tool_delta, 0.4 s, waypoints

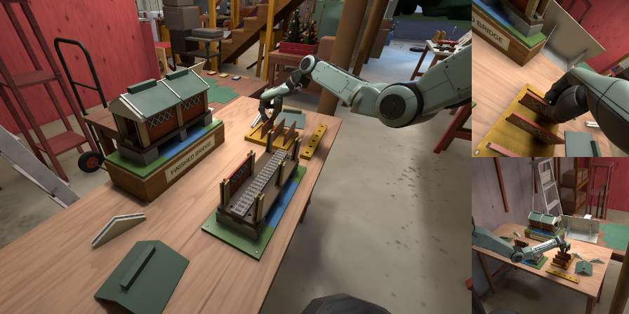R 146 422 851, -3 100 2, -86 -3 50, 0, tips 20 45 149, 32 64 150, 8 65 150, -13 49 72. Base. Camera 508, 1 59 81, 100 -2 0

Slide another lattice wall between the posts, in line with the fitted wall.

R507499419499500501499t501512496i498493497m499495497r500502496 B500500501
